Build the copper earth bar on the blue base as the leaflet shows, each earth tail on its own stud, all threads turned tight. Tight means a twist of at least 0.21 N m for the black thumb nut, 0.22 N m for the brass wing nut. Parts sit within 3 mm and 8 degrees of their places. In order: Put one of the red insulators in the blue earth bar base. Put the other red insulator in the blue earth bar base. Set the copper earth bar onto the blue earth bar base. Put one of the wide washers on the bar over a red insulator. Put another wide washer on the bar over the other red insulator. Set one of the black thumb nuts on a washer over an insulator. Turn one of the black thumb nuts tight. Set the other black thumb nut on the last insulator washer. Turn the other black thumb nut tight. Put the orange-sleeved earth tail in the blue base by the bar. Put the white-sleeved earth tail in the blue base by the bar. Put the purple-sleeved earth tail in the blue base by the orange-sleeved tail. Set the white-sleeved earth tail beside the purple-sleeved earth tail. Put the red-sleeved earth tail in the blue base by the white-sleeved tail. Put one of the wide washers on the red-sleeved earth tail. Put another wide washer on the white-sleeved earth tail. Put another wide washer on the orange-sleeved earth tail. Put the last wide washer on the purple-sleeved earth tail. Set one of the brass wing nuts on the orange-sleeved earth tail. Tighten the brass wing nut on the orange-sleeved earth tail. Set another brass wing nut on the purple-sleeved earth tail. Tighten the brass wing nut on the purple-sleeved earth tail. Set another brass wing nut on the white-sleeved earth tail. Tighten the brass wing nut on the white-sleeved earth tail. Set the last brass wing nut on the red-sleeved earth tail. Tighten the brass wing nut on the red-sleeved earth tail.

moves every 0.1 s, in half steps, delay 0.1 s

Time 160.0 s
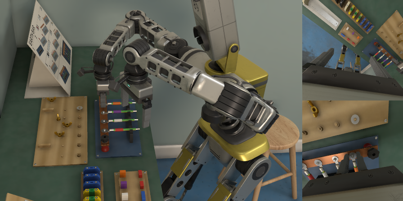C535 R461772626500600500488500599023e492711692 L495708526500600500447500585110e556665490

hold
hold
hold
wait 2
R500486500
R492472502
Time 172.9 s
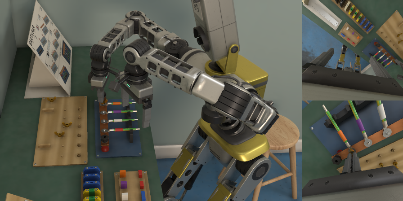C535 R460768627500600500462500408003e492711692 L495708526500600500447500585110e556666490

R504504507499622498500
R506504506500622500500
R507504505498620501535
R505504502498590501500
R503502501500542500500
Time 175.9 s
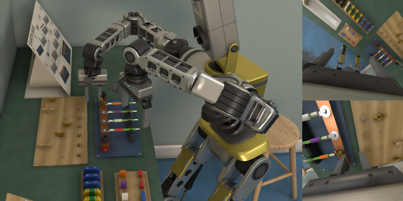C535 R453768630499600499401499489038e492711691 L494708526500600500447500585110e556665490

R538502495
R534502475
R522500456
R501500452
R479500457
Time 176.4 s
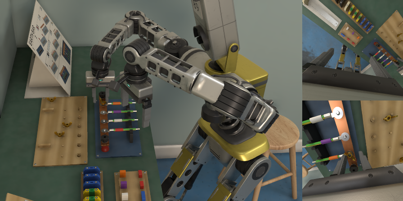C535 R459768623500600500401500489038e489712689 L495708526500600500447500585110e556665490

R466500479
R462500502
R466500525
R478500544
R499500548
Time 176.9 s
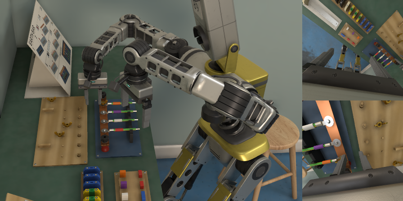C535 R452768625500600499401500489038e487713688 L495708526500600500447500585110e556665490

R519500544
R534502521
R539502497
R534502475
R520500457
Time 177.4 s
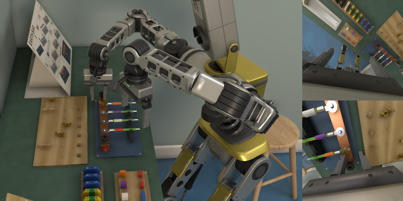C535 R458769629499600499401499489038e493710693 L494708526500600500447500585110e556665490

R500500450
R481500456
R468500479
R461500503
R466498525
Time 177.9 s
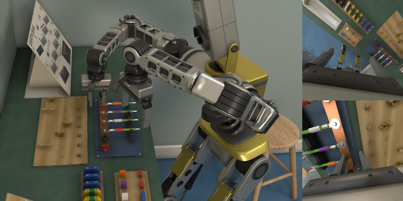C535 R454769621500600500401500489038e485714686 L495708526500600500447500585110e556665490

R481500544
R500500547
R518502542
R520494525
R507482510
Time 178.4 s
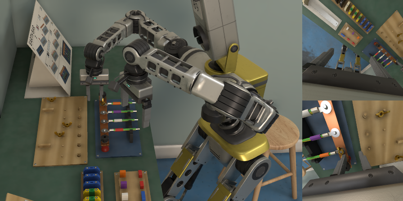C535 R454769630499600499401499489038e491711691 L494708526500600500447500585110e556665490

R516480492502528499500
R539490472500572500500
R545496469500578500500
R526498484499544498500
R507500496
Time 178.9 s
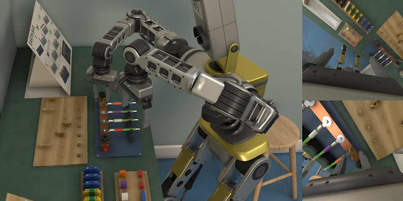C535 R461765626499600500405499530038e492710692 L495708526500600500447500585110e556665490

R500502500500502500500
hold
R500500500
R500506500500496500500
R500518500500488500500
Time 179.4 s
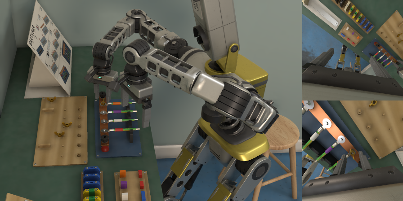C535 R461766626499600500405500532038e492710692 L495708526500600500447500585110e556665490

R500524500500484500462
R500514500
hold
hold
R498500501500514500500
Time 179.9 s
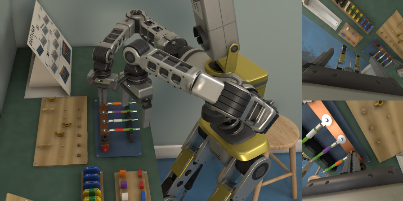C535 R461769626500600500403500525003e492710692 L495708526500600500447500585110e556665490

R498500501500542500500
R498500501500572500500
R498500501500598500500
R498500501500614500500
R498500501500618500500
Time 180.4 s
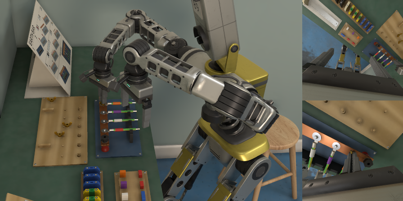C535 R462769626500600500442500581003e492710692 L495708526500600500447500585110e556665490

R498500501500610500500
R498500501500592500500
R498500501500564500500
R498500501500532500500
R498500501500512500500
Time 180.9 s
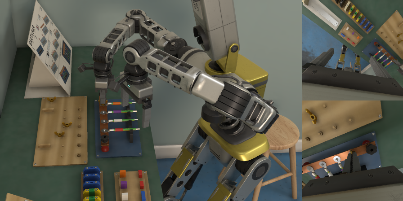C535 R462769626500600500505500600003e492710692 L495708526500600500447500585110e556665490

hold
hold
R498500501500504500523
hold
hold
hold
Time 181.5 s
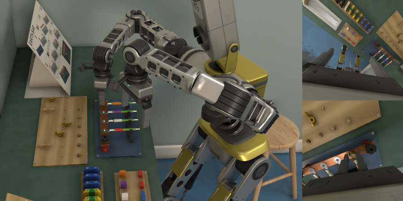C535 R461769626500600500507500600026e492710692 L495708526500600500447500585110e556665490

hold
hold
R500486500
R499472498500496500500
R493472495500472500500
R483480489500444500500
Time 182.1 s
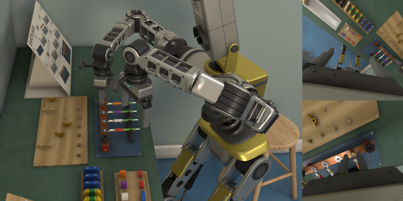C535 R461765626500600500505500600026e491710691 L495708526500600500447500585110e556665490

R472486481500420500500
R462492475500404500500
R458498473501396502500
R455500472501392502500
R455502472501390502500e464514467
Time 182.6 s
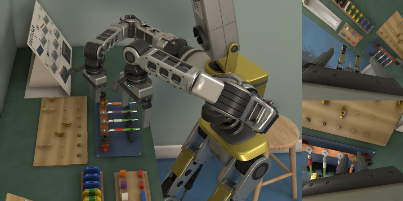C535 R452763620500600500430500572026e482716684 L495708526500600500447500585110e556665490

R455504472500390500500
R455506472500390500500
R458510473500390500500
R458512473499390503500
R456512473499390503500
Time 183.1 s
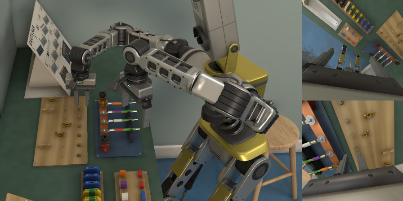C535 R440765613500600500402500478026e474720674 L495708526500600500447500585110e556665490

R456514473501390502500
R458516473500390500500
R461520473500392500500
R465522478501398502500
R473524483501412502500e488500477
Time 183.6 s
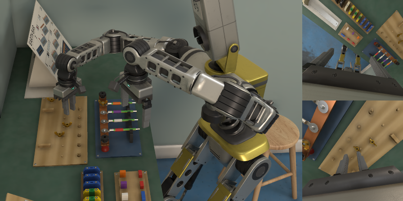C535 R430768606500600500457500410026e469723666 L495708526500600500447500585110e556665490

R483524489500432500500
R493522495498460501500
R499520498
R501512502
hold
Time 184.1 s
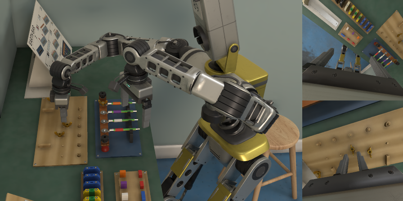C535 R426775604500600499507499400026e467724663 L495708526500600500447500585110e556665490

R500500500
hold
R500504500
R502518499502498499500
R501530497502494499500
R501526497
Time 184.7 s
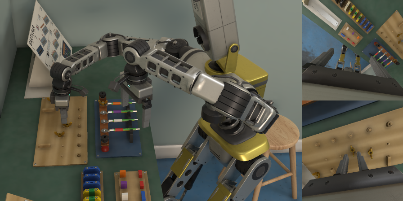C535 R426778604500600500508500400026e467725662 L495708526500600500447500585110e556665490

R500516500
R500506500
hold
R500500500500500500474
R500500500
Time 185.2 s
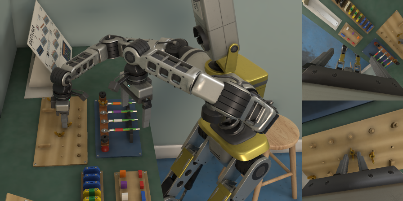C535 R426781603500600500509500400026e468726662 L495708526500600500447500585110e556665490

hold
hold
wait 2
R500484500
R504470500
R521458505500496500500
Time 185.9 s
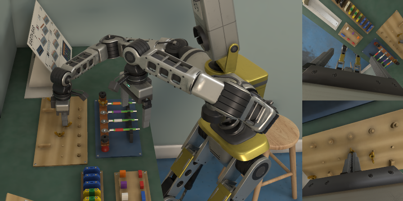C535 R426778603500600500510500400003e468725663 L494708526500600500447500585110e556665490

R544456510500490500500
R573452518500486500500
R595452521502486499500
R606458525502484499500
R606468525501484497500
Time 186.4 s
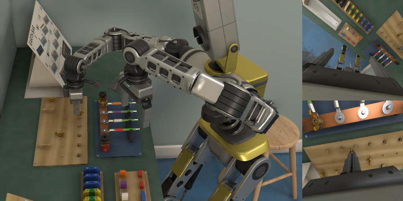C535 R443766607499600500520501402003e474719674 L495708526500600500447500585110e556665490

R591484522501486497500
R569502518501490497500
R539514509499494498500
R513518502
R500512500
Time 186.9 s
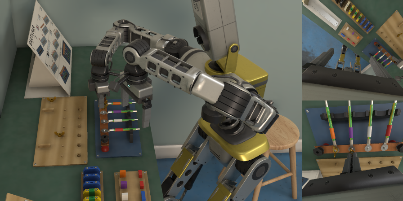C535 R461764611500600500529500404003e479717681 L495708526500600500447500585110e556665490

hold
hold
hold
R498504501
R498506501
R498510501
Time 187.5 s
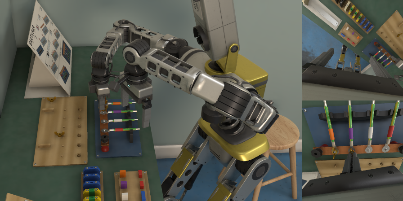C535 R461766612500600500529500404003e479717681 L495708526500600500447500585110e556665490

R500512500
R500508500
R500504500
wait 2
R499504503498548501500
R499504507498598501500
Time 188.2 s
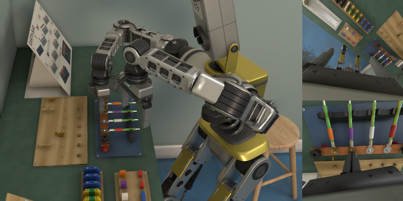C535 R461768612500600500526500403003e480717681 L495708526500600500447500585110e556665490

R502504508500618500500
R502504508500620500500
R504504507500620500500
R506504506500620500500
R507504505500620500500
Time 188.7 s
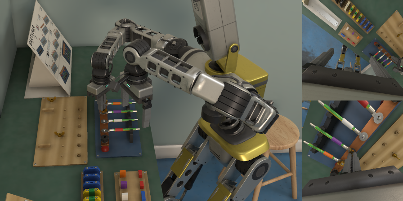C535 R462768614500600500427500431003e481717683 L495708526500600500447500585110e556665490

R506504503500612500535
R505504502500572500500
hold
hold
R498498496
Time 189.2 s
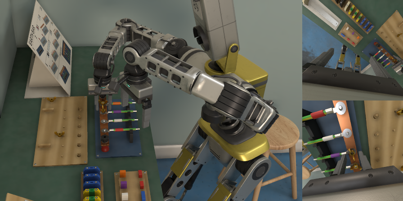C535 R463769614500600500401500489038e482717684 L495708526500600500447500585110e556665490

R494496480500500500500e483500484
R487494464e470506469
R477496460e468512465
R471500470e475514470
R464500492
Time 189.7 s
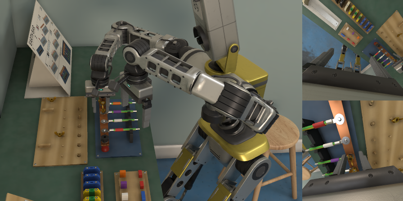C535 R460768608500600500401500489038e477718678 L495708526500600500447500585110e556665490

R461500512
R471500534
R489500547
R508500548
R525502534
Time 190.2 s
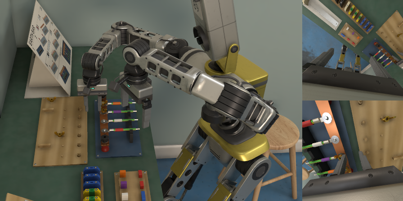C535 R453768614500600500401500489038e480717682 L495708526500600500447500585110e556665490

R537500510
R539500488
R530500468
R514502454
R492500452
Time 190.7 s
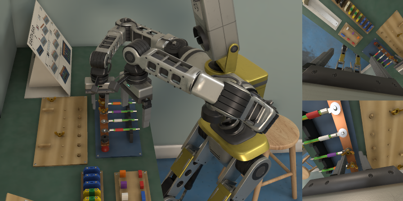C535 R461768613500600501401500489038e479718680 L495708526500600500447500585110e556665490

R474500464
R465500489
R461500512
R470500532
R489500547
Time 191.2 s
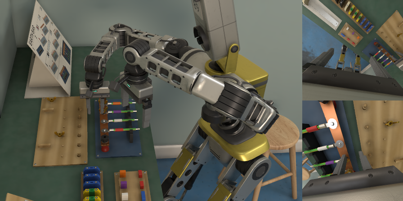C535 R455768608500600500401501489038e476720676 L495708526500600500447500585110e556665490

R508500548
R526502536
R535502511
R539502488
R529500466
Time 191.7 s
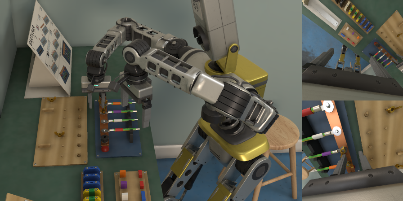C535 R458768616500600500401500489037e482716684 L494708526500600500447500585110e556665490

R514500454
R492500452
R476500463
R465500489
R461500512
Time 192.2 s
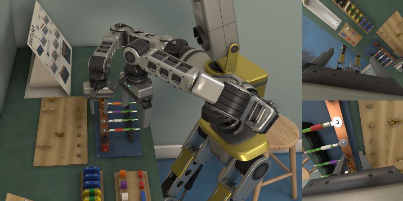C535 R459768607501600501401501489039e476720676 L495708526500600500447500585110e556665490

R471500534
R486500546
R508500548
R526502536
R535502511
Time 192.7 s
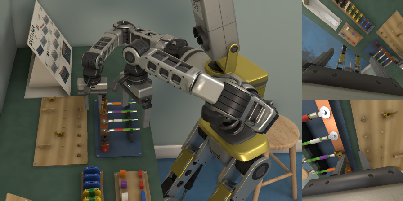C535 R454768615500600500401500489038e480717682 L494708526500600500447500585110e556665490

R537502489
R529500466
R513500452
R492500452
R474500464
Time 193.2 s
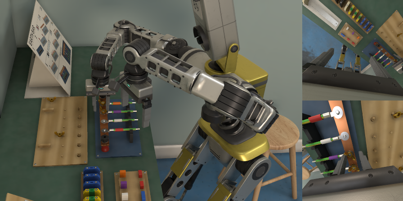C535 R461769610500600500401500489038e477720678 L495708526500600500447500585110e556665490

R465500489
R461500512
R471500534
R487500548
R508500548
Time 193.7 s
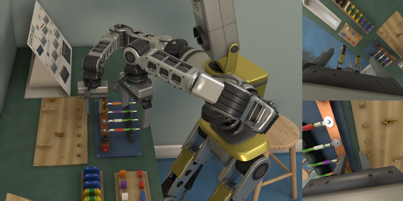C535 R453769611500600500401500489038e478719680 L495708526500600500447500585110e556665490

R522500536
R517490518
R507480505500506500500
R521482484500542500500
R545492469500580500500
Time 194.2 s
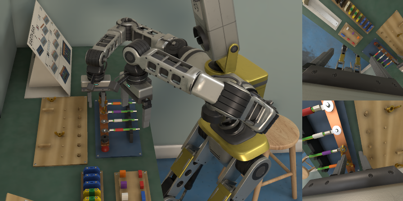C535 R456766617500600500400500495038e482716684 L495708526500600500447500585110e556665490

R540498474500570500500e488502486
R519500490500532500500e494496494
R504500498
hold
hold
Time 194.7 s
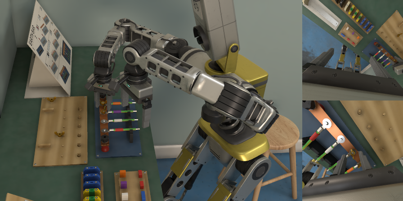C535 R463766612500600500406500533038e480716682 L495708526500600500447500585110e556665490

hold
R500514500
R500526500500502500462
R500520500
hold
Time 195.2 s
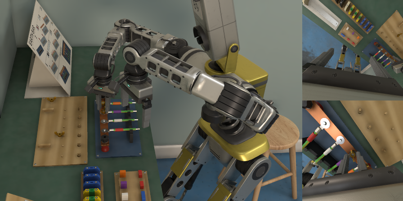C535 R463769612500600500406500533003e481717682 L495708526500600500447500585110e556665490

R500502500
R500502500500504500500
R500502500500528500500
R500502500500558500500
R500502500500584500500
